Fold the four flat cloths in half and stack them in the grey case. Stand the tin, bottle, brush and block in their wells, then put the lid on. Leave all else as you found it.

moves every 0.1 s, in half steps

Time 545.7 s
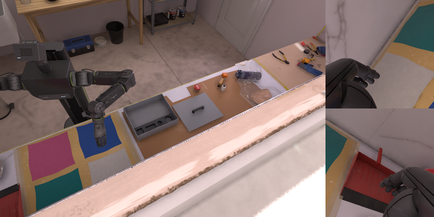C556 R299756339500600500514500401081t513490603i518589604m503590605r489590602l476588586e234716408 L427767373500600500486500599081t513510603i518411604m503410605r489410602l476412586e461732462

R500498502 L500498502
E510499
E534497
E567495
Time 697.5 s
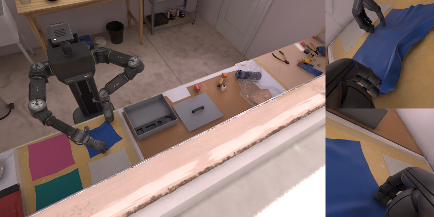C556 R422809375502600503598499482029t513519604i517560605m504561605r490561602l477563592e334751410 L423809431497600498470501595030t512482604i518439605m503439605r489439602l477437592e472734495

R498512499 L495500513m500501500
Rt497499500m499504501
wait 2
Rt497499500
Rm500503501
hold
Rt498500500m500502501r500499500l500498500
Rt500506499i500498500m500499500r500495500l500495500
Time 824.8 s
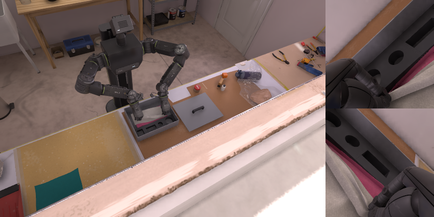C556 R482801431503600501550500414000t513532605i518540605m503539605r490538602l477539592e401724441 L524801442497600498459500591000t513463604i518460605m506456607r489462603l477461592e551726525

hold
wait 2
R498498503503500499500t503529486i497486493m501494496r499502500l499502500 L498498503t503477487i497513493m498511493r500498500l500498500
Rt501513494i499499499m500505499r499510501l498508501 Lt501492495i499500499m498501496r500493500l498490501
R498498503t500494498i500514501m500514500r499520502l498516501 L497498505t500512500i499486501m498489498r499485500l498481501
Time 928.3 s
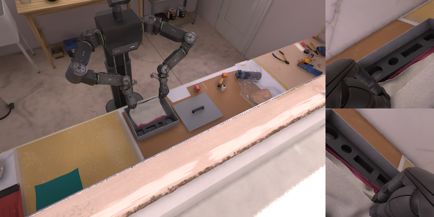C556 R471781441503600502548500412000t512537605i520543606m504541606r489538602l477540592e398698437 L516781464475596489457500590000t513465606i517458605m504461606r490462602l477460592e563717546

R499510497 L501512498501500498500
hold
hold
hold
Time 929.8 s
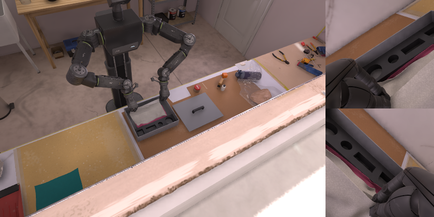C556 R472784438500600506548505413000t512537605i520543606m504541606r489538602l477540592e398701437 L517784461477597493458496591000t513465606i517458605m504461606r490462602l477460592e562717541

R512514475510500506500 L512512472513500498500
R512516475510500506500 L513514473514500499500
R511516476510500506500 L512516475514500499500
R511518476512500507500 L512518475516500500500
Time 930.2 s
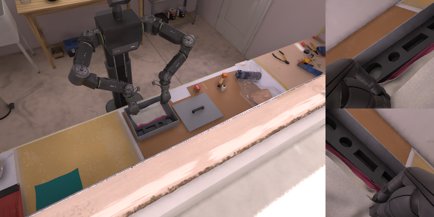C556 R475787433496599513548513413000t513537605i520543606m504541606r489538602l477540592e400702437 L520787456477597502458488590000t513465606i517458605m504461606r490462602l477460592e559715535

R511518476513500505500 L512518475513500501500
R512518475511500504500 L511518476513502501500
R511520476510500506500 L511520476514502499500
R511520476510500506500 L511520476514502499500
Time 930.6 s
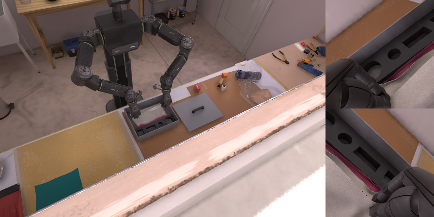C556 R477790430493598519548520414000t513537605i520543606m504541606r489538602l477540592e404703437 L521790452477597509459481589000t513465606i517458605m504461606r490462602l477460592e557715530

R510522478510500506500e529510503 L511522476514502499500
R510522478510500506500e530508504 L510522478514500499500
R510522478510500506500 L510522478514500499500
R509522480510500506500 L509522480514502499500
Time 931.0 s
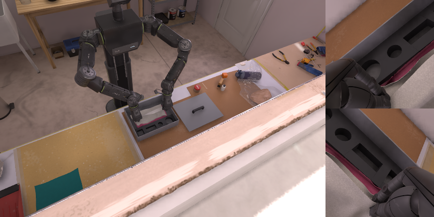C556 R479795425489596526546528416000t513537605i520543606m504541606r489538602l477540592e408704437 L524794448477595519459473587000t513465606i517458605m504461606r490462602l477460592e553716524

R508522482510500506500 L509524480513502501500
R507520483 L507520483
R506516485505500503500 L508516486506500501500
R506512490 L506512490503500499500
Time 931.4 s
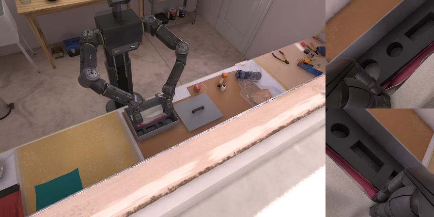C556 R480798422486594531545534418000t513537605i520543606m504541606r489538602l477540592e412708438 L525798444476594525460467586000t513465606i517458605m504461606r490462602l477460592e549718519

R504508493 L504510493
hold
hold
hold
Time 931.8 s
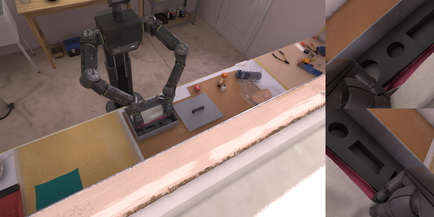C556 R481799421486594532545535418000t513537605i520543606m504541606r489538602l477540592e413709438 L526800443477594526460466585000t513465606i517458605m504461606r490462602l477460592e548719518

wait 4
R498500503499500497500t501511496i497492497m500497498r500502501l500501500 Lt501488496i500507497m500502498r500498500l500498500
R496498502t500500499i498501499m500505499r499508501l498507501 Lt500499498i501496500m499494499r499493500l498493501
Rt500488500i499512501m500510499r499516501l499515501 L499498502502500501500t500510499i500488500m499485499r499485500l499485501
R497496501t501484499i499514500m500514499r499516500l500518500 L499496502t499515499i500486500m500481501r500484500l500485500
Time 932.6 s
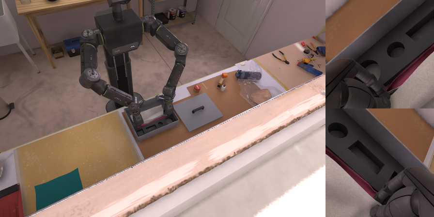C556 R481800421487594531546534418000t512537605i518546606m503544606r489543603l476544592e412709438 L526800443477594526460466585000t513464605i518455606m503457605r489457602l476456592e548719518

R499496502t500484499i499511499m500513500r501511500l501512499 L499496502t499515500i500488500m500487500
Rt500492499m500508500r501506499l501506499 L499496502t500508500i500494500m501495500r501494500l501494499
R499496502t500497500i500501499m500503500 L499496502m500500499r500497500l501496499
R499494502 L499494502
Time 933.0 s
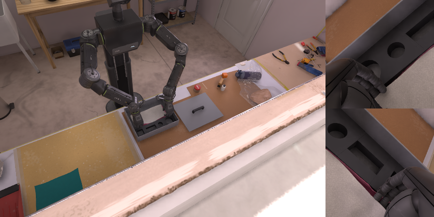C556 R481799421487594532546534418025t513521604i517558605m503558605r489558602l476559592e412709438 L526799443476593527460466585025t513479604i518442605m503442605r490443602l477441592e548719518

Ll500499500
R499494502 L499494502
R500492500 L500492500
R501490498 L501490498t500499500
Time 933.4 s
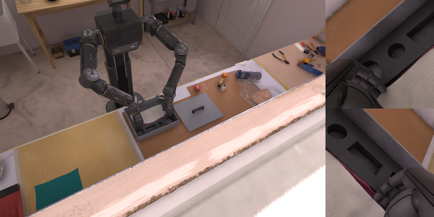C556 R481798421487594532546534418025t513521604i518558605m503558605r489558602l476560592e412708438 L526798443476593527460466585025t513480604i518442605m503442605r489442602l477440592e548719518

R502484497 L502484497
R503480495 L503480495e499486495
R503476495 L503476495
R503476495 L503474495
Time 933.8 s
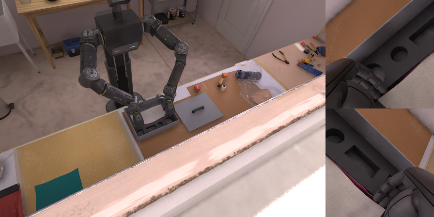C556 R481796420487594531546534418025t513521604i518558605m503558605r489558602l476560592e412707438 L526796442476593527460466585024t513479604i518442605m503442605r489442602l477440592e548717518

R502478497 L502478497
R501482498 L502482497
R500488500
hold
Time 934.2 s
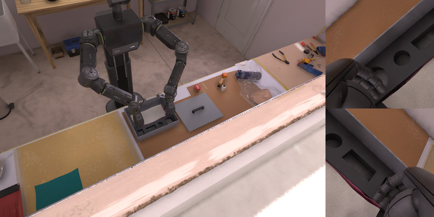C556 R482793419487594531546534418025t513521604i518558605m503558605r489558602l476560592e411706438 L527793441476593527460466585024t513479604i518442605m503442605r489442602l477440592e548715517

hold
hold
R500492500497500498500r500501500l500501500 L499490502497500498500t500501500m500499500l500499500
R500484500495498497500t500499500i500502500m500501500r500502500l500502500e503488499 L497482501493500496500t500502500i500499500m500498500r500498500l500498500
R504474498490498494500 L498472499488500493500
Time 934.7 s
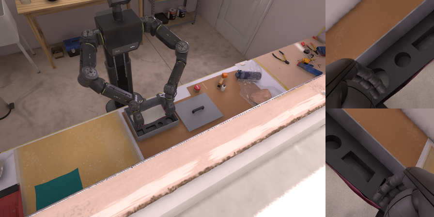C556 R482792419488594530546533418025t513520604i518558605m503558605r489559602l476561592e411705438 L527792441477594525460467586026t513480604i518442605m503442605r489441602l477439592e549714518

R506466497486498492500t500498500i500502500m500502500r500502500l500502500 L499468497485500489500t500502500i500498500m500498500r500498500l500498500
R512464495482498492500 L500466496482500487500
R515468495480498491500t500498500i500502500m500502500r500502500l500502500 L502466492480500486500t500502500i500498500m500498500r500498500l500498500
R518474492479496488500r500501500 L502472492478500485500r500499500
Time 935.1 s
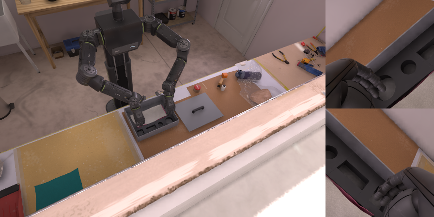C556 R484787417492597521549523416029t513519604i518560605m503560605r489561602l476563592e410701437 L527787439483597516458478588030t513482604i518440605m503439605r489439602l477437592e551711520

R520478493477496487500t500498500r500501500 L505478491478500485500i500498500r500499500
R525482493477498484500m500501500 L509482489477500484500t500501500i500499500r500499500
R529486494477498484500i500501500r500501500 L510486487477500484500t500501500i500499500m500499500l500499500
R528490495478498485500e515506502 L509490489480500486500
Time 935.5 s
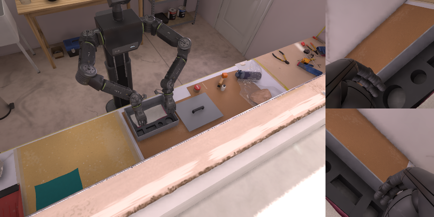C556 R487784416498599510551510414032t513517604i518562605m503562605r489562602l476563592e410701437 L529784437491599505457491590032t513483604i518438605m503438605r489438602l477436592e552711521

R524494498483498490500 L508494491484500488500e500500500
R514496499488498493500
hold
hold
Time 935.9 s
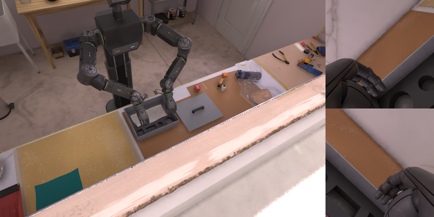C556 R491783414504600501552499415033t513517604i518562605m503562605r489563602l476563592e412701438 L530783435497600497457502590033t513483604i518438606m503438605r489438602l477436592e552711522

hold
hold
hold
B500497500
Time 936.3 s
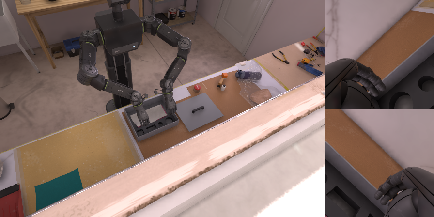C556 R491783414504600500552498415033t513517604i518562605m503562605r489563602l476563592e411701438 L530783435497600497457502590033t513483604i518438606m503438605r489438602l477436592e552711522

B500492500
B500485500
B500479500
B501473499
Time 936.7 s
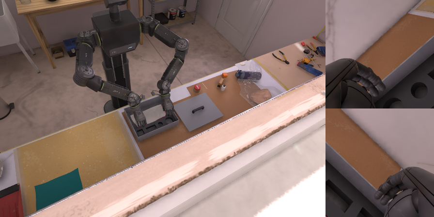C556 R487783412504600500552498415033t513517604i518562605m503562605r489563602l476563592e406701435 L526783432497600497457502590033t513483604i518438606m503438605r489438602l477436592e547711519

B501468499
B501463499
B501458500
B501453500
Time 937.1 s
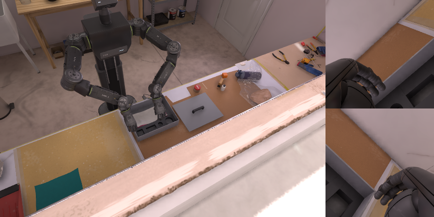C556 R471783402504600500552498415033t513517604i518562605m503562605r489563602l476563592e393701426 L510783422497600497457502590033t513483604i518438606m503438605r489438602l477436592e534711510

B501448499
B501444499
B501441499
B501438499
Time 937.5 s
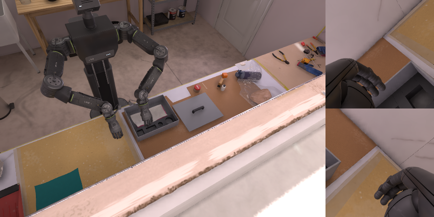C556 R451783390504600500552498415033t513517604i518562605m503562605r489563602l476563592e371701414 L490783411497600497457502590033t513483604i518438606m503438605r489438602l477436592e513711497

B501436499
B501434499
B501432499
B501431499
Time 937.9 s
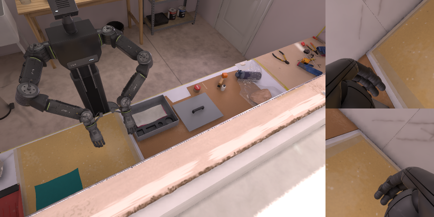C556 R423783374504600500552498414033t513517604i518562605m503562605r489563602l476563592e346701399 L462783394497600497458502591033t513483604i518438606m503438605r489438602l477436592e488711482

B501431498
B501431498
B501431499
B501432499
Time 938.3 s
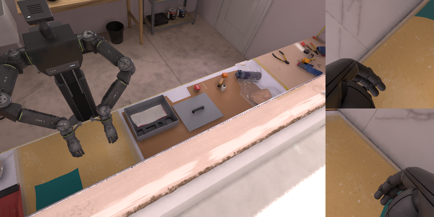C556 R396783358504600500551498414033t513517604i518562605m503562605r489563602l476563592e319701384 L435783378497600497458502591033t513483604i518438606m503438605r489438602l477436592e461711466

B501435499
B501437499
B501440499
B501443499
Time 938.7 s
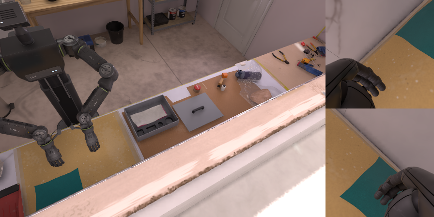C556 R374783346504600500551498414033t513517604i518562605m503562605r489563602l476563592e295701370 L414783366497600497458502591033t513483604i518438606m503438605r489438602l477436592e437711452

B501446499
B501450500
B501456500
B501461499
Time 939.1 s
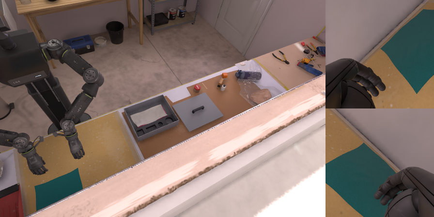C556 R353783333504600500551498414033t513517604i518562605m503562605r489563602l476563592e276701359 L392783353497600497458502591033t513483604i518438606m503438605r489438602l477436592e418711441

B501465499
B500470500
B500476500
B500483499
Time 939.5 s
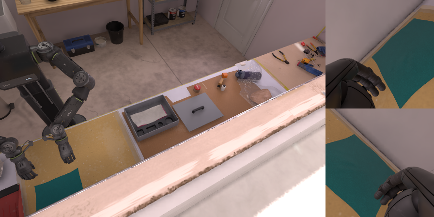C556 R342783327504600500551498414033t513517604i518562605m503562605r489563602l476563592e264701352 L381783347497600497459502591033t513483604i518438606m503438605r489438602l477436592e406711434

B500489499
R504498505 B500494500
L503500504
hold
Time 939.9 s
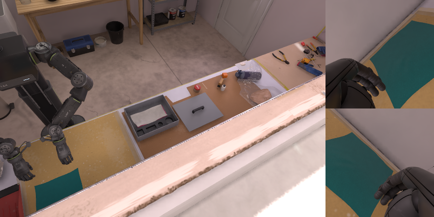C556 R341783326504600500551498414033t513517604i518562605m503562605r489563602l476563592e261701351 L380783346497600497459502591033t513483604i518438606m503438605r489438602l477436592e403711432

hold
hold
hold
R499502497 L499502497
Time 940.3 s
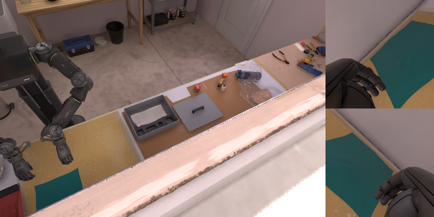C556 R341783326504600500551498414033t513517604i518562605m503562605r489563602l476563592e261701351 L380783346497600497459502591033t513483604i518438606m503438605r489438602l477436592e403711432

R501506494 L501506494
R504512489 L504510489
R504516484 L504514484
R504522480500502500500 L507520479
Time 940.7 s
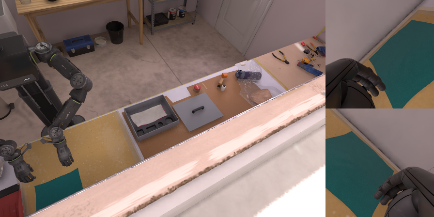C556 R341785324504600500551498414033t513517604i518562605m503562605r489563602l476563592e262702351 L381785344497600497459502591033t513483604i518438606m503438605r489438602l477436592e402712431

R505526478l500501500 L506526476
R506530476 L507530474
R506530476 L507530474
R507532479 L506532476
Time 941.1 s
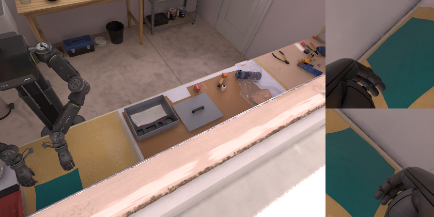C556 R343790320504600501550499413033t513517604i518562605m503562605r489563602l476564592e265706352 L382789340497600497459501591033t513483604i518438606m503438605r489438602l477436592e399715428

R505532478498502499500 L507532479
R506532481 L506532481
R505534482t500499500m500501500 L507534483t500501500r500499500
R506534485e526530510 L504534484
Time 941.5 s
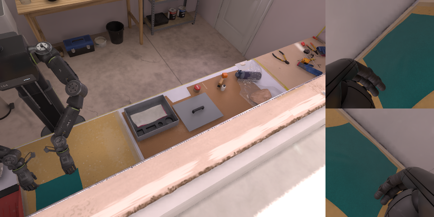C556 R344796316504600500549498413033t513516604i518562605m503562605r489563602l476564592e268711353 L383796336497600497459501591034t512484604i518438606m503438605r489437602l477436592e395719425

R505536487e528530511 L506536485
R506536490e527528513 L505536487
R506536490 L506536490
R505536491 L505538491
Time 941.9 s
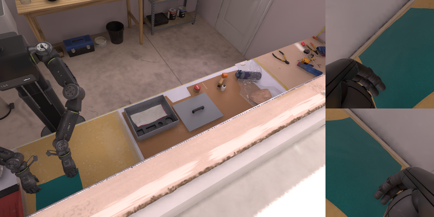C556 R345802314504600500549498413034t512516604i518562605m503563605r489563602l476564592e272716354 L384802333497600497459501591034t512484604i518438606m503438605r489437602l477436592e391724422

R502538492e516548516 L504536493
R502534497e512546516 L502534497
R498530499 L500530500
R497524501 L499524502
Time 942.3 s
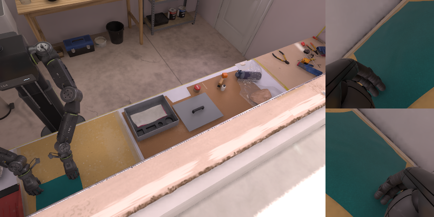C556 R346808313504600500549498413034t512516604i518562605m503563605r489563602l476564592e274722357 L385808332497600497459501591034t512484604i518438606m503438605r489437602l477436592e387728421

R499518502 L500518504
hold
R498504503 L498504503
hold
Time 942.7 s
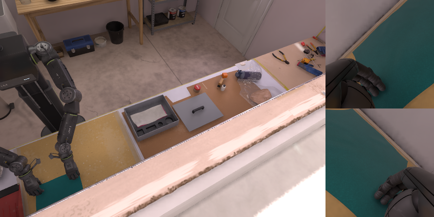C556 R346809312504600500549498413034t512516604i518562605m503563605r489563602l476564592e274724357 L385809332497600497459502591033t513483604i518438606m503437605r489437602l477436592e385729420

hold
hold
Rt500504500i500496500m500495500r500495500l501494500 Lt500496500i500506500m500504500r500505500l500505500
hold
Ri500496500m500495500r500495500l500495500 Lt500495500i500506500m500504500r500506500l500505500
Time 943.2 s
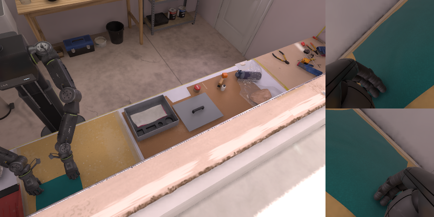C556 R345809313504600500549498413030t512517604i518559605m503559605r489559602l477560592e274724357 L385809332497600497459502591029t512483604i518442606m503440605r489440602l476439592e385729420

Rt500504500i500496500m500495500r500496500l500495500 Li500506500m500504500r500506500l500505500
Rt500505500i500496500m500495500r500496500l500495500 Lt500495500i500506500m500504500r500506500l500505500
Ri500496500m500495500r500496500l500495500 Lt501495500i500506500m500504500r500506500l501505500
Rt500506500i500496500m500495500r500496500l500495500 Lt501494500i500507500m500504501r500506500l501505500
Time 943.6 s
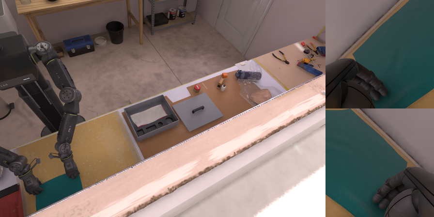C556 R345809313504600500549498413024t512518605i518555605m503554605r489554602l477554592e274724358 L385809332497600497459502591023t512482605i518449606m503445605r489448602l477445592e385729420

Ri500496500m500495500r500495500l500495500 Lt501493499i500507499m500504500r500506500l500505500
Rt500507500i500496500m500495500r500495500l500495500 Lt500492499i500508499m500505500r500506500l500505500
Rt501508499i500496500m500495500r500495500l500495500 Lt500494500i500507499m500505500r500506500l500505500
Rt501510499i500496500m500495500r500495500l500495500 Li500505499m500505500r500506500l500505500
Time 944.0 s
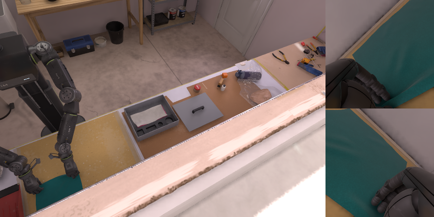C556 R345809313504600500549498413017t512519605i518550605m503548605r489548602l477548592e274724357 L385809332497600497459502591008t513475604i518457606m503451605r489455603l477452592e385729420

Rt500510499i500496500m500495500r500495500l500495500 Lt500495500i500505498m500505500r500506500l500505500
Ri500495500m500495500r500495500l500495500 Lt500494500m500505500r500505499l500505500
Rt500507500i500495500m500495500r500495500l500495500 Lt500493499m500505500l500505500
Rt500506500i500495500m500495500r500495500 Lt500492499i499502500m500505500
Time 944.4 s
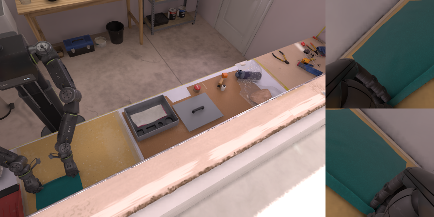C556 R346809313504600500549498413004t513527605i518545605m503542605r489543602l476542592e274724358 L385809332497600497459502591003t513473605i518460604m503456605r489461602l476457592e385729420

Rt500507500i500495499 Lt500491499m500505500
Rt500509499i500495498 Lt500491499
R500506500t500510499 Lt500491498i499502499
Rt500511499i500497499 Lt501482494i499507497m501505498
